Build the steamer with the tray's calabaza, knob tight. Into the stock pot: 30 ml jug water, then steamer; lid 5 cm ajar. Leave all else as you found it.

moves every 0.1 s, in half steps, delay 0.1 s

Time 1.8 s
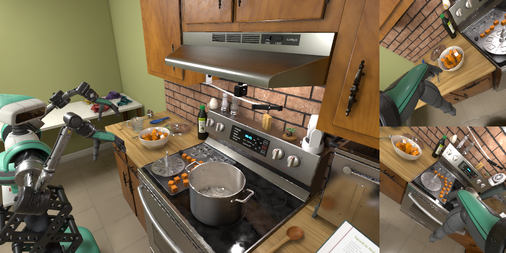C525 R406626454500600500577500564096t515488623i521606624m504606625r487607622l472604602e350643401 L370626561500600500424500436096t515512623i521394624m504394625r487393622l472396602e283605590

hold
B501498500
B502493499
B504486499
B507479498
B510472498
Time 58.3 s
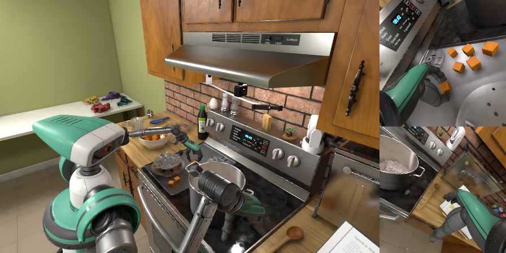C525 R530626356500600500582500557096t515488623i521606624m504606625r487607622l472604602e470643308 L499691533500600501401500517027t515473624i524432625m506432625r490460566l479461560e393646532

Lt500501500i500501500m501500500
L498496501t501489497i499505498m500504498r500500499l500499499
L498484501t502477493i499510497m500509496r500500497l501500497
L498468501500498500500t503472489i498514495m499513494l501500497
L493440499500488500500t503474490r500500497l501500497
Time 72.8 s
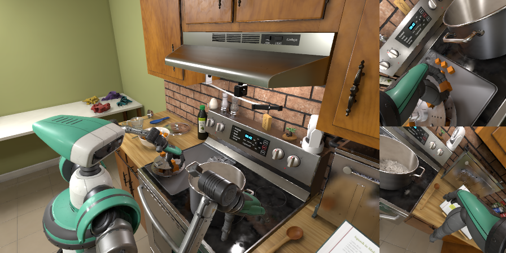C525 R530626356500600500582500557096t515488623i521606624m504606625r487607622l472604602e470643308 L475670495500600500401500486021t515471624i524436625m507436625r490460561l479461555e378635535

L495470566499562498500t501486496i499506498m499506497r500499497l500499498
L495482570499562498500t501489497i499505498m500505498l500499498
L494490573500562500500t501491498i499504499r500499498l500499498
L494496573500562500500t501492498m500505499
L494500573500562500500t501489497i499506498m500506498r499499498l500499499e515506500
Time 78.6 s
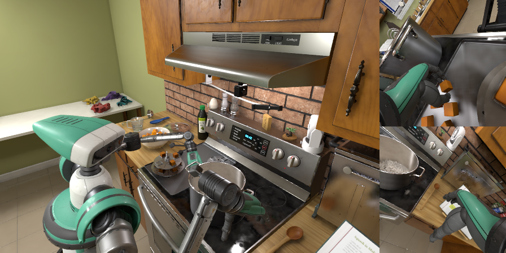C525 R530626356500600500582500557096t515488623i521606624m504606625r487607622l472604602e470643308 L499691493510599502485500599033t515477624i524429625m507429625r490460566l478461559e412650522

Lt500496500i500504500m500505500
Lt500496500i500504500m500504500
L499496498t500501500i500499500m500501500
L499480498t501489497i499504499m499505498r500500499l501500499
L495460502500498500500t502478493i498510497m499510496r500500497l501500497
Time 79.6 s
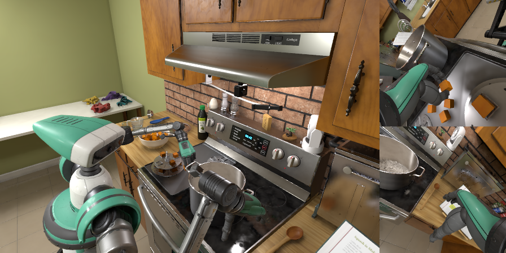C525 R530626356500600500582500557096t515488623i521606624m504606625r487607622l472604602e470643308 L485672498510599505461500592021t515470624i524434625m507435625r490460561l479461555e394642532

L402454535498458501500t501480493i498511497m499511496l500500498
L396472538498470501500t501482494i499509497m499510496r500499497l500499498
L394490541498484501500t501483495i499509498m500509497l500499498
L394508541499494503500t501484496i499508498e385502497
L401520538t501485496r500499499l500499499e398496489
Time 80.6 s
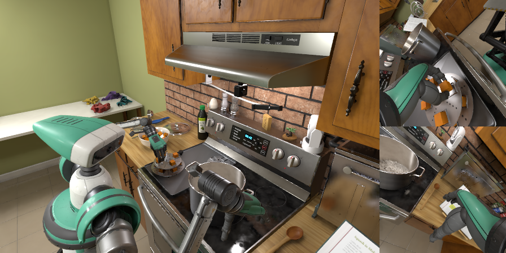C525 R530626356500600500582500557096t515488623i521606624m504606625r487607622l472604602e470643308 L450673511509599506441500580022t515471624i523434625m506436625r490458556l478458551e353642534

Lt501485496
hold
Lt501484495i500508498m500508497
L501500502500502500500t502483495
L499502503500506500500i499508498
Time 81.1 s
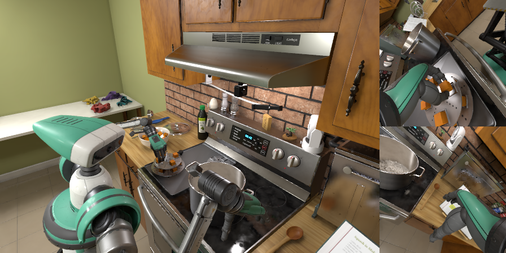C525 R530626356500600500582500557096t515488623i521606624m504606625r487607622l472604602e470643308 L450673511509599506441500581021t515471624i524435625m506436625r490457556l478458551e353642534

L497504503500510500500
L498506505500512500500t501484495i499507498
L500508504500512500500
L499512503500510500500
L498516501
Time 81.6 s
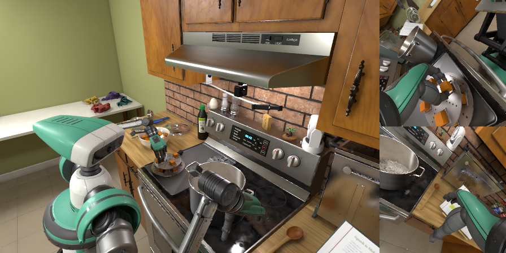C525 R530626356500600500582500557096t515488623i521606624m504606625r487607622l472604602e470643308 L450675512509599505449500586021t515471624i524435625m506436625r490457556l478458551e355643534

hold
L500504500
hold
hold
L500502500t501488497i499505498m500506498
L500504500t500496499i500502499m500502499
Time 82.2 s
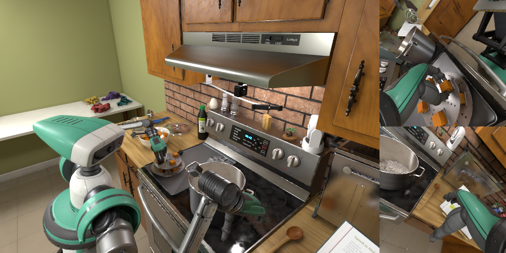C525 R530626356500600500582500557096t515488623i521606624m504606625r487607622l472604602e470643308 L450676512509599505450500586021t515471624i524435625m506436625r490457556l478458551e354643534

Lt500501500i500499500m500499500
L498498501t500501500m500499500
L498484501t500501500i500498501m500498500
L501464502500498500500t500502500i500497500m500498500
L512434503499488498500t500505500i500495500m500494500r500501501l500501501
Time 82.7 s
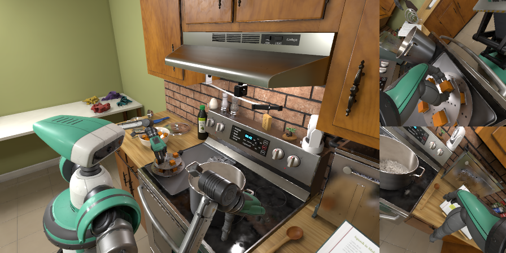C525 R530626356500600500582500557096t515488623i521606624m504606625r487607622l472604602e470643308 L450673512509599505449500586027t514474624i524432625m506433625r490457556l478458551e355643534

L527416506497474499500r500501502l501502503
L553420511497466497500r500502506l501502505
L581440518497462497500r500501504e558480507
L598464522497462497500r500501507e572480505
L606482525496462495500t501501500l500500502e575484501
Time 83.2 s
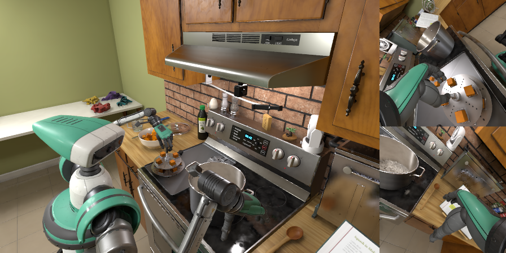C525 R530626356500600500582500557096t515488623i521606624m504606625r487607622l472604602e470643308 L462657515510599505429503571036t514478624i524428625m506428625r490459561l479461556e363639535

L608494526496460495500r500501503
L608498526496460495500r500500501l500500502
L608500526496460495500l500500502
L608500526498460495500
L608502526498460495500e576482479
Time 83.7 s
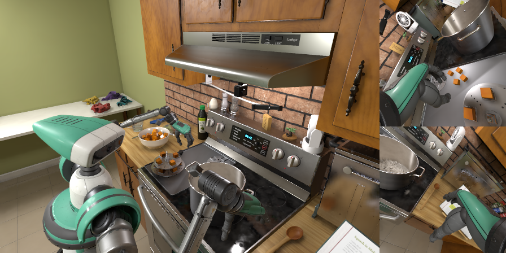C525 R530626356500600500582500557096t515488623i521606624m504606625r487607622l472604602e470643308 L493656523510599503408508539036t515479624i524428625m506428625r491460566l479461559e387636533

L610504525498460496500
L608508526498460496500
L607516524498462495500
L606526525498460495500
L603538524498460495500
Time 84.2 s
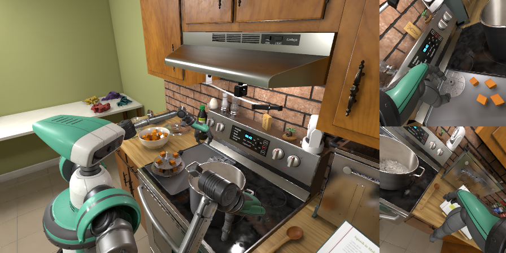C525 R530626356500600500582500557096t515488623i521606624m504606625r487607622l472604602e470643308 L520658529511599503401511505036t515479624i524428625m506428625r491460566l478461559e410633523

L593554522498460495500
L582570520498460496500
L559588515498460496500
L539596509498464496500e533530465
L519580507500476496500
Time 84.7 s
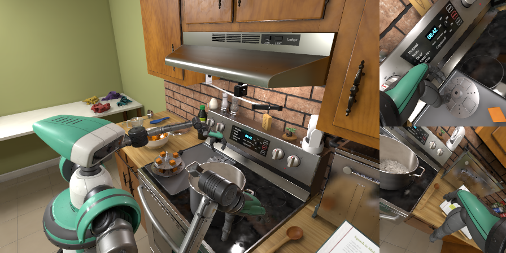C525 R531626356500600500582500557096t515488623i521606624m504606625r487607622l472604602e470643308 L538676533512599504405513471036t515479624i524428625m506428625r491460566l478461559e426638509

L506556504501488497500
L499530503
hold
L500500500
hold
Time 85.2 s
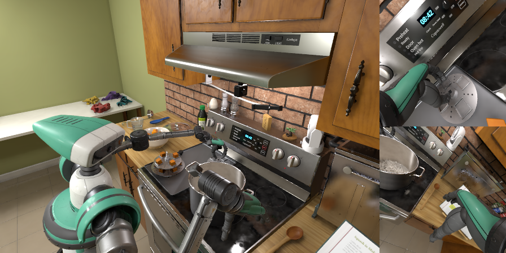C525 R530626356500600500582500557096t515488623i521606624m504606625r487607622l472604602e470643308 L539684534513599505407514466036t515479624i524428625m506428625r491460566l478461559e427641508

hold
L495512498
L489522496
L488530499
L493528499
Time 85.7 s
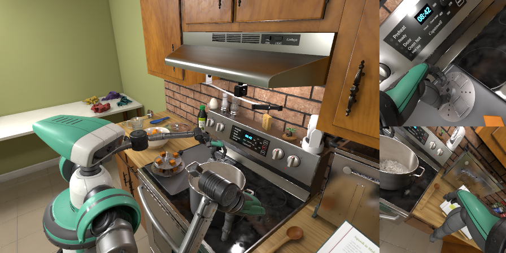C525 R530626356500600500582500557096t515488623i521606624m504606625r487607622l472604602e470643308 L538687533513599505407514466036t515479624i524428625m506428625r491460566l478461559e425642510

L497520499
hold
hold
L500500500
L500500500500498500500i500502500m500503500
L500502500t500501500i500508500m500508500
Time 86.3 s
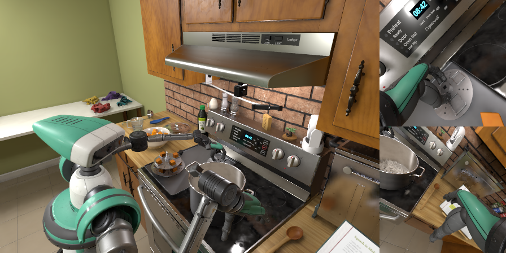C525 R530626356500600500582500557096t515488623i521606624m504606625r487607622l472604602e470643308 L538690533513599505407514466036t515479624i524428625m506428625r491460566l478461559e425644511

L500504500t500497500i500501500m500501500
Lt501484497i499505499m500505498r499500498l500500499
Lt503470491i498510497m499510495r499500497l501500497
Lt505462484i498518494m499517493r500500497
Lt503471489i498516495m499513495r500500497l501499497
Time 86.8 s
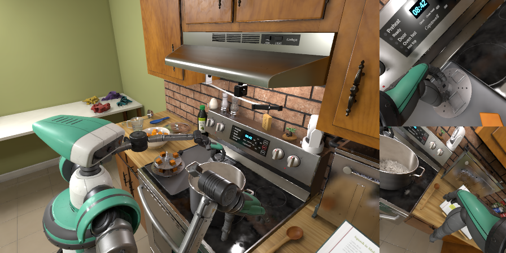C525 R530626356500600500582500557096t515488623i521606624m504606625r487607622l472604602e470643308 L538691533513599505407514465024t515472623i523431625m506433624r490460563l479461557e425644511

Lt504469488i498520494m500516494r500500497
L500498500t504468487i497520493r500500497l500500498
L500482500t504467486i497521493m500516493r500499497l500500498
L500460500
L496426500t504464483i497522492m500517492r500499497l500499498
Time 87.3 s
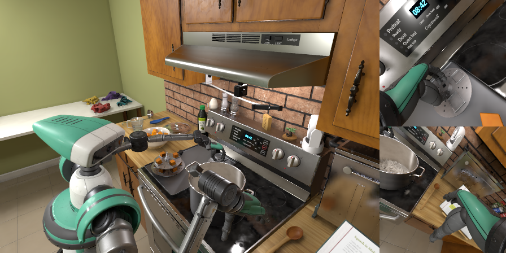C525 R530626356500600500582500557096t515488623i521606624m504606625r487607622l472604602e470643308 L538689533513599505407514465023t515472623i524432625m506434624r490459559l479460554e425642511

L488400497t504463483l500499498e489450509
L472390495r500499498e471444524
L450396492l500499499e456448539
L427414489e434458554
L413428487t504464484i497521493m499516493r499499499e418466557
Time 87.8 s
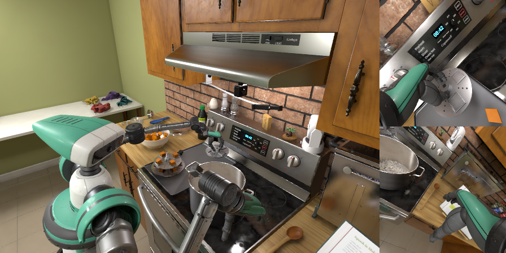C525 R530626356500600500582500557096t515488623i521606624m504606625r487607622l472604602e470643308 L531665532514599505407514465023t515472624i524432625m507435624r490458556l478459551e415630519

L399450484e405474556
L391464481
L386480481
L386488481t504465485i498520493m499515494
L385496479
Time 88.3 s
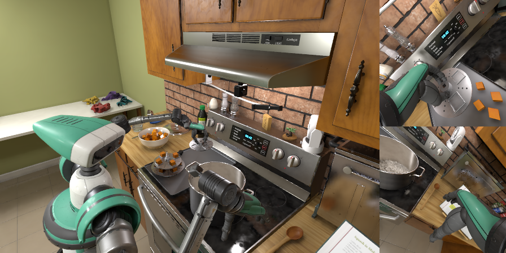C525 R530626356500600500582500557096t515488623i521606624m504606625r487607622l472604602e470643308 L504655527514599505407515465023t515472624i523433625m506435624r490457556l478458551e389627531

L385498479e398502522
L384500480
L384500480t505466485
L385500479
L393504482
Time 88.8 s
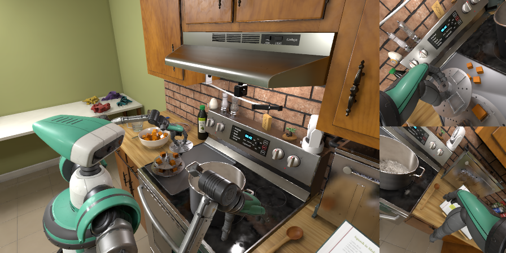C525 R530626356500600500582500557096t515488623i521606624m504606625r487607622l472604602e470643308 L475654522514599505407515465023t514472624i524433625m505435624r490457556l478458551e362630534

L424514486t505467486
L457524493
L485518496
L497508499m500514494
L500500500
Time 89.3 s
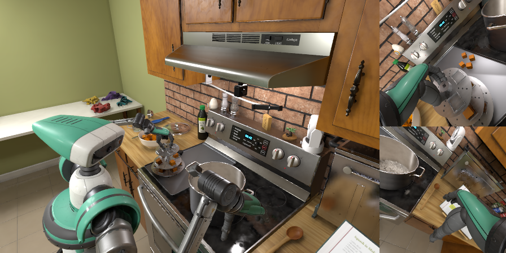C525 R530626356500600500582500557096t515488623i521606624m504606625r487607622l472604602e470643308 L461658520514599505407514465023t514472624i524433625m505435624r490457556l478458551e352634533

hold
hold
hold
L496500502499498503500
L495504504495496504500
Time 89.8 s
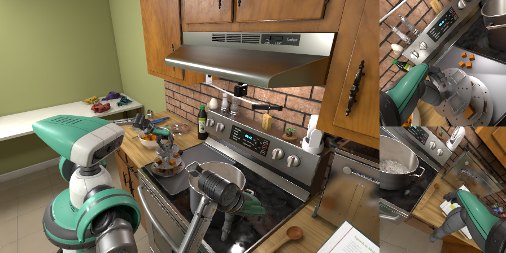C525 R530626356500600500582500557096t515488623i521606624m504606625r487607622l472604602e470643308 L461658520513599504407514465023t514472624i524433625m505435624r490457556l478458551e352634533

L495512504495496504500
L496520502
L497524499
L498522501
L500520500
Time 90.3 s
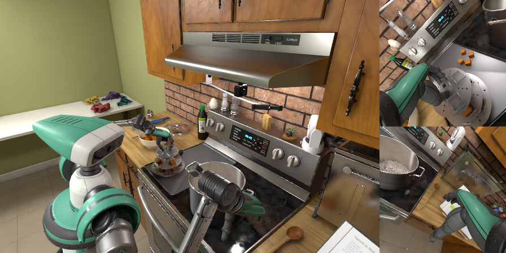C525 R530626356500600500582500557096t515488623i521606624m504606625r487607622l472604602e470643308 L460662520511599502408511463023t514472624i524433625m505435624r490457556l478458551e352634533

L500518500
hold
hold
L499498498
hold
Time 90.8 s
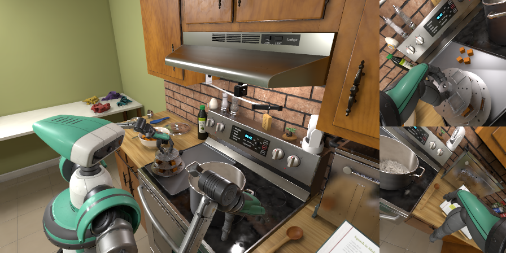C525 R530626356500600500582500557096t515488623i521606624m504606625r487607622l472604602e470643308 L460665520511599502408511463023t514472624i524433625m505435624r490457556l478458551e351636533

hold
L500506500
L500514500
Lt505467486i496520493m501513495
hold
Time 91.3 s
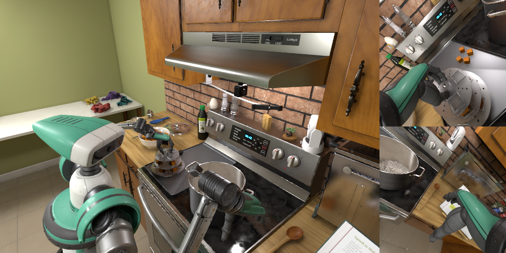C525 R530626356500600500582500557096t515488623i521606624m504606625r487607622l472604602e470643308 L460667520511599502408511463023t514472624i524433625m505435624r490457556l478458551e351636533

hold
L499502498t502482495i499511497m500507498
L499504498t499500500i501500500m499500500
Lt500501500i501499500m499499500
L498498501t500501500i500499500m500499500
